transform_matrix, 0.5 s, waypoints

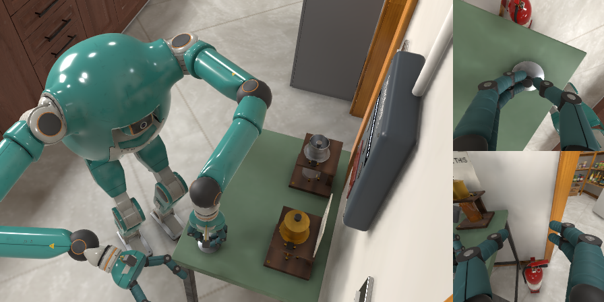R 645 -195 121, 83 49 -28, 51 -86 -1, 66, tips 0 -42 146, 12 41 146, -12 41 147. L 553 -30 34, 0 0 -100, -65 -76 0, 11, tips 0 15 146, 12 -11 147, -12 -14 147. Base. Camera 1004 -320 1098, -49 38 -78, 61 79 0
right matrix: 0.244 0.507 0.827 0.645 0.133 -0.862 0.489 -0.195 0.960 -0.009 -0.278 0.121; gripper: 0.066; thumb: 0.000 -0.042 0.146; index: 0.012 0.041 0.146; middle: -0.012 0.041 0.147
left matrix: 0.756 -0.655 -0.003 0.553 -0.655 -0.756 0.002 -0.030 -0.003 0.001 -1.000 0.034; gripper: 0.011; thumb: 0.000 0.015 0.146; index: 0.012 -0.011 0.147; middle: -0.012 -0.014 0.147
base: 0.000 0.000 0.000

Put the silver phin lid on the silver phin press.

right matrix: 0.244 0.507 0.827 0.646 0.133 -0.862 0.489 -0.196 0.960 -0.009 -0.278 0.121; gripper: 0.067; index: 0.012 0.041 0.147
left matrix: 0.756 -0.655 0.003 0.552 -0.655 -0.756 -0.003 -0.016 0.004 0.000 -1.000 0.060; gripper: 0.000; thumb: 0.000 0.006 0.142; index: 0.012 -0.007 0.145; middle: -0.012 -0.006 0.144
